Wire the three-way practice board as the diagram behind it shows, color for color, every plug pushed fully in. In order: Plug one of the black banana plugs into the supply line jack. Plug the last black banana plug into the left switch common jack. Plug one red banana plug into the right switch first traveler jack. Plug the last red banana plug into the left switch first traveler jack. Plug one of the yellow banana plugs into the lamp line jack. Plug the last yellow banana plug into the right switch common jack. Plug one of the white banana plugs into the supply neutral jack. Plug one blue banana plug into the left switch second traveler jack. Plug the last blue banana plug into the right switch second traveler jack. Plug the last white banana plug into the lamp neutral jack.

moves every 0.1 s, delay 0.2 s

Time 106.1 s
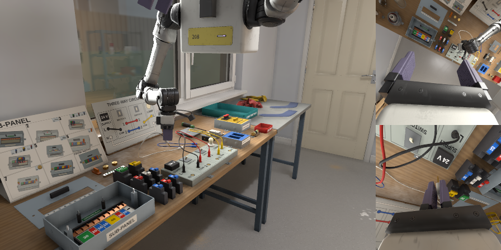C517 R480597503490600500505500400010e449557573 L475476444458589515532500595094e572448413

R532506472498489515500e525503461
R535510478497489514500e527502467
R535515484496489514500e527501474
R529524493496490514500e524501483
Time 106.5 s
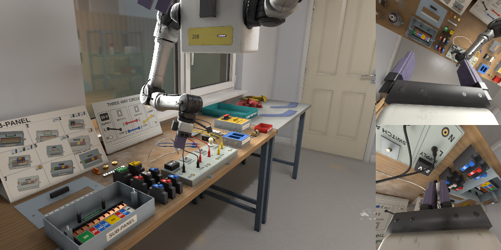C517 R493599489468595494520501402010e460559556 L475476444458589515532500595094e572448413

R523530498496490513500e520501489
R514531502496492510500e514501495
R507527503497494507500
R502518502499496504500
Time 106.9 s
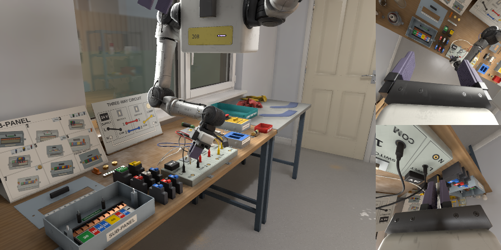C517 R505611486451585482535501406010e469559550 L475476444458589515532500595094e572448413

R501509501
R500503500
hold
hold
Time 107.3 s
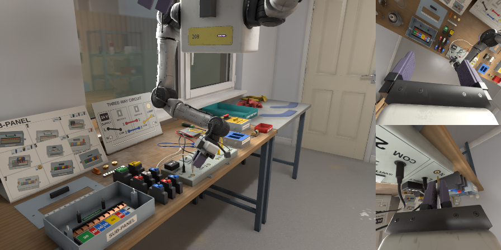C517 R506617487447582478539501408010e471559550 L475476444458589515532500595094e572448413

R500502500
R500504500
R500505500
R500506500
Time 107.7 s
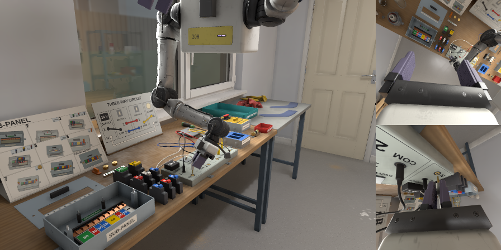C517 R506618487448582479539501408010e471559550 L475476444458589515532500595094e572448413

R500508501
R500509501
R500510501501500499500
R500511502
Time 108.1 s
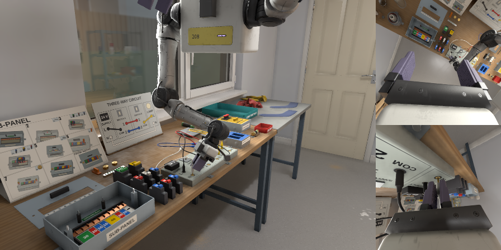C517 R506621487447582478539501408010e473559550 L475476444458589515532500595094e572448413

R500511503501500499500
R500513503502500498500
hold
R499509503
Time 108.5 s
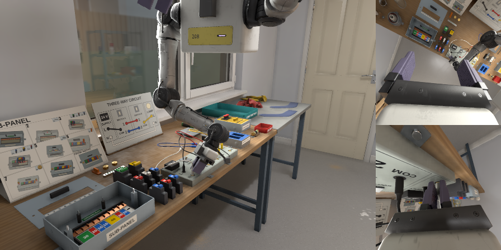C517 R506624487447582479539501408010e474559550 L475476444458589515532500595094e572448413

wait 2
R499504502501500499500
R500501501500500500510
R500500500500500500509
hold
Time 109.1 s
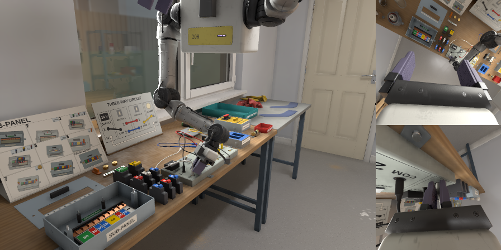C517 R506624487447582479539501408010e474560550 L475476444458589515532500595094e572448413

hold
hold
hold
R500499500500501500513
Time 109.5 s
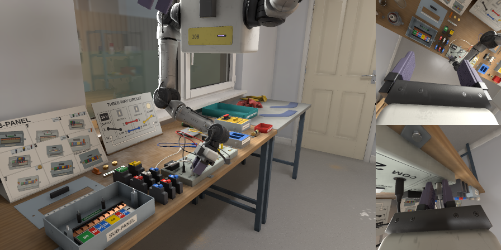C517 R506624487447582479539501408019e474560550 L475476444458589515532500595094e572448413

R502497501
R506492502500500499500e498500499
R509482504501500498500e495500501
R507471506502501496500e493501505
R500463508503502492500e484501511
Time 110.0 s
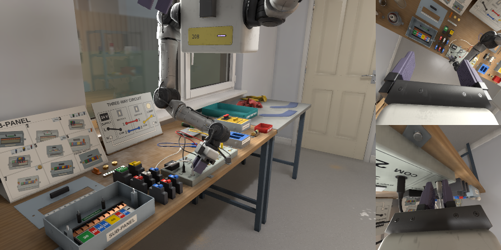C517 R508621488448583479538501408027e473560550 L475476444458589515532500595094e572448413

R489458510504502488500e476500514
R476461511506503485500e468498518
R467467512506504483500
R459476515506504483500
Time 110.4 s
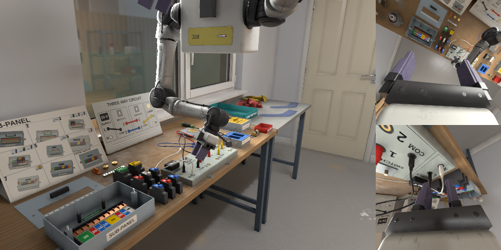C517 R506605491460591485536500407032e463560556 L475476444458589515532500595094e572448413

R456484519506503483500
R457494525505503483500e460489537
R461501532505504483500e462485542
R467508539505504483500
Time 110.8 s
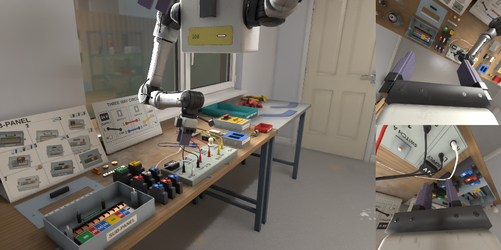C517 R488595499485599495531500405032e447556570 L475476444458589515532500595094e572448413

R475513543505504483500
R484517548505503482500
R491518549504503482500
R498519551504504483500
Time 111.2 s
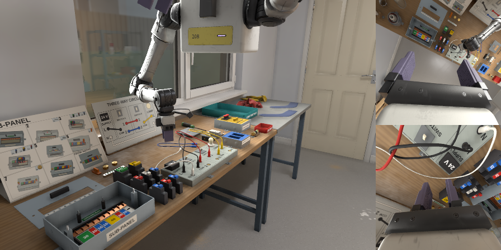C517 R475599516511599503526500403032e435548591 L475476444458589515532500595094e572448413

R504519551504504483500
R510518551503503482500
R513517550503503482500e494479531
R519516549503504482500e497482526
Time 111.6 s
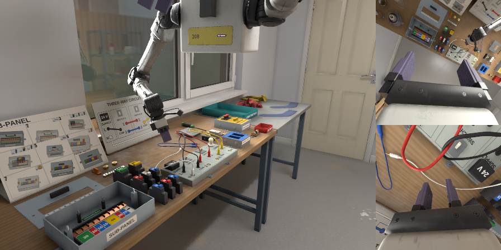C517 R475607538537593508521500402032e431539610 L475476444458589515532500595094e572448413

R523514548503504482500
R528513546503503482500
R531513543503503483500
R533513539502503483500
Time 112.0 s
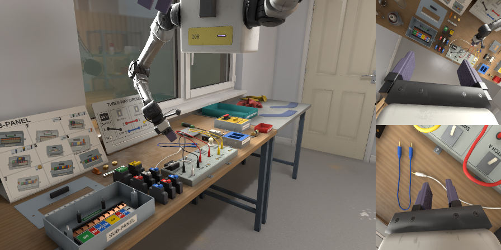C517 R484614560561579509515499401032e431532620 L475476444458589515532500595094e572448413

R533512534501503484500
R526509524501502488500
R518506514501501492500
R508503506
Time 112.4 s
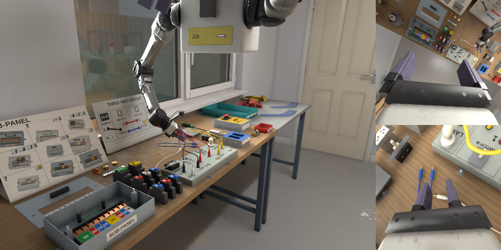C517 R498619576579561508510499401032e438533624 L475476444458589515532500595094e572448413

hold
R500500500500500500500
hold
R500500500500501500491
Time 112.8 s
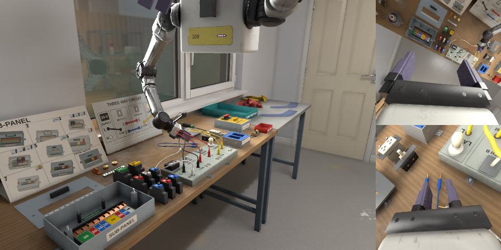C517 R501621578582557508510499400032e439534624 L475476444458589515532500595094e572448413

R504505501500503500500
R509510503501505500500
R513516503501507500500
R513519503500508500500
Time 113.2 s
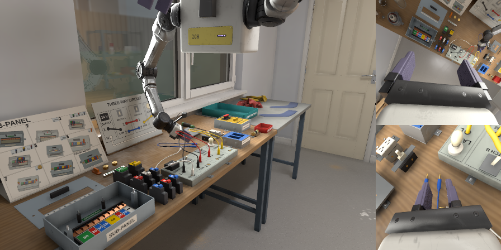C517 R503623579582557505506500400031e441535625 L475476444458589515532500595094e572448413

R510517502500505500500
R506513501
R502509500
R501505500
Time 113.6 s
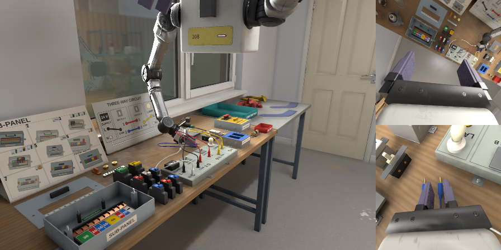C517 R507630580582557498498500400023e447538625 L475476444458589515532500595094e572448413

R499502500
hold
hold
R499502500500500500477
hold
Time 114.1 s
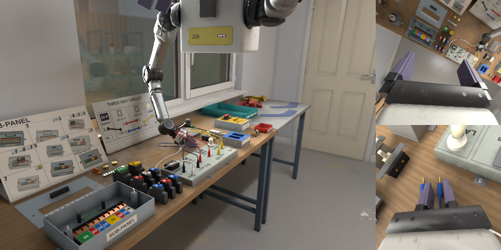C517 R507631580582557498498500400023e448539624 L475476444458589515532500595094e572448413

hold
hold
hold
hold
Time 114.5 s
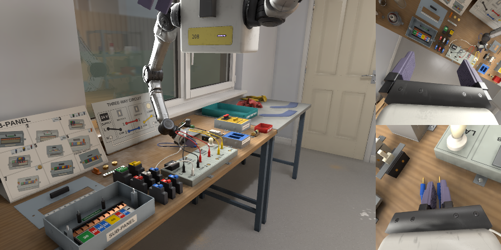C517 R507631580583556498498500400011e448539624 L475476444458589515532500595094e572448413

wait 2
R495496500501500502500
R489489500501499505500
R479479497500497508500
R473472493500495512500
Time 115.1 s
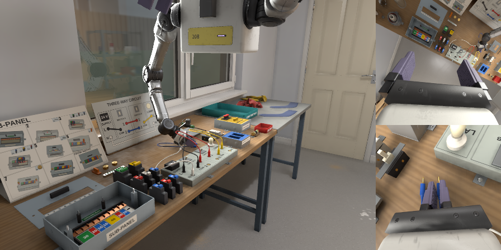C517 R506630580581558499498501400010e445537625 L475476444458589515532500595094e572448413

R468470487499493515500
R468471481499493516500
R471472475499493517500
R477473472499493518500
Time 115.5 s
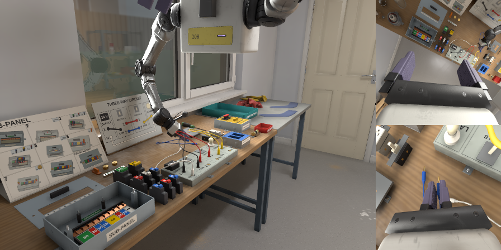C517 R494618576568573505507500400010e434528627 L475476444458589515532500595094e572448413

R489473470498493518500
R499472469498493518500
R514474471498493518500
R524478472497493518500
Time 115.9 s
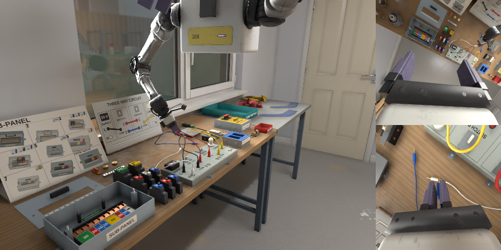C517 R486605563546589509517501401010e432530624 L475476444458589515532500595094e572448413

R531482474496492517500
R534486475496492517500
R535490474496493518500
R536493471495493518500
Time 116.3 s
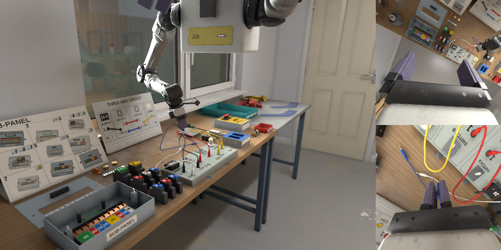C517 R497596551520598507528502404010e448544616 L475476444458589515532500595094e572448413

R534497469495493517500e543527462
R532501468494493517500e538523459
R529506465494493517500e535519458
R527510464494493516500e532514458
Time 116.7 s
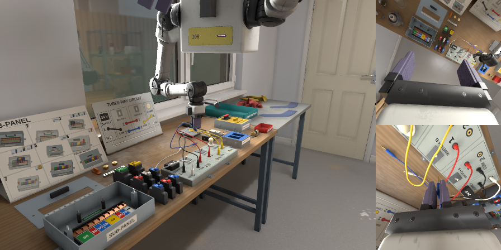C517 R512594539493600501537503407010e467557600 L475476444458589515532500595094e572448413

R523516463493493516500e527510460
R517523465492493516500e521507463
R509530469492492516500e514504468
R502533474493493515500e509502473
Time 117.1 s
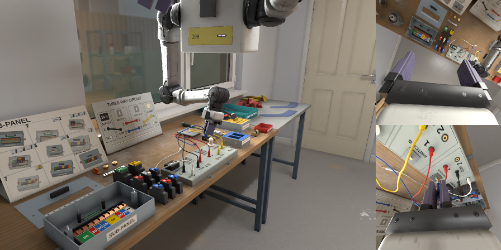C517 R523600523469594489545504411010e480561583 L475476444458589515532500595094e572448413

R498533482494494512500e505501480
R496529489495496508500
R496519495497497504500
R498509498
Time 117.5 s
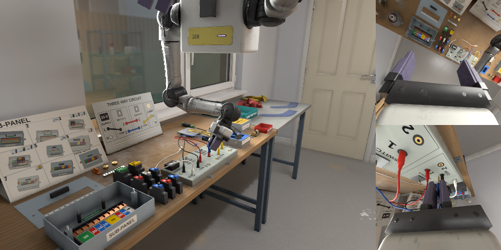C517 R524614513451584475553506415010e483562573 L475476444458589515532500595094e572448413

R500503500500500500500
hold
R500500500
hold
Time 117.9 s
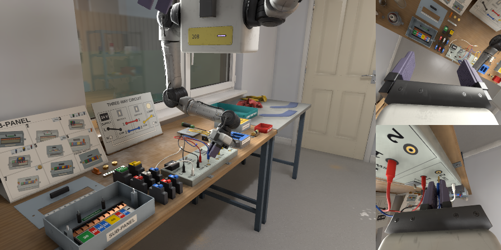C517 R523617512450582473554505416010e483562573 L475476444458589515532500595094e572448413

R500500500
hold
hold
hold
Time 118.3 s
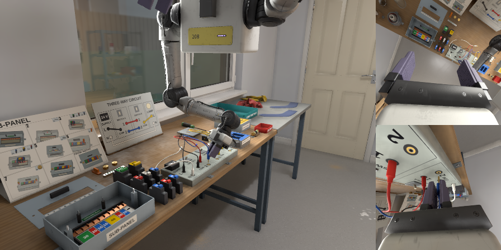C517 R523618512450582473554505416010e483562573 L475476444458589515532500595094e572448413

hold
R501502500500500499500
R501504500501500499500
R501504500501500499500
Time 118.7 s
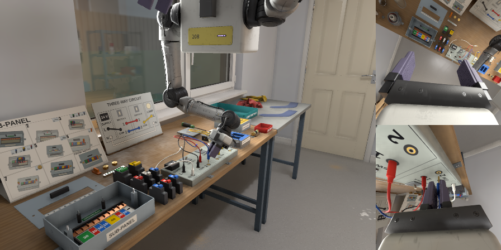C517 R524618512450582473554505416010e483562573 L475476444458589515532500595094e572448413

R501504500
R500504500
R500504500
R499506500
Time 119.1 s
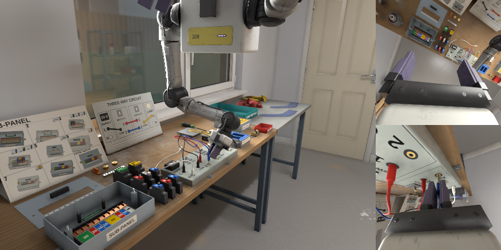C517 R524620512451583474554505416010e484562573 L475476444458589515532500595094e572448413

R500509500
R500510501501500500500
R499512502502500499500
R499512502502499499500
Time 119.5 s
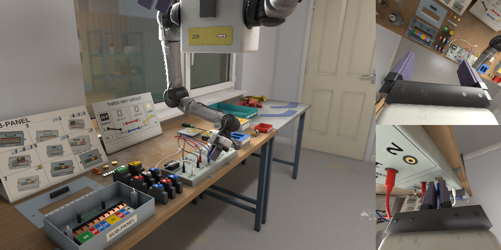C517 R524622512451583474554505416010e485562572 L475476444458589515532500595094e572448413

R498514503503499498500
R498513503
hold
hold
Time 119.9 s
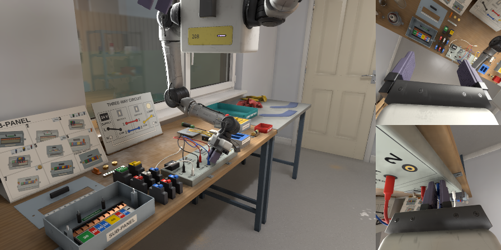C517 R524624512451583474554506416010e485562572 L475476444458589515532500595094e572448413

R499505502501500499500
R500501501500500500510e497500497
R500500500500500500509e498500497
hold
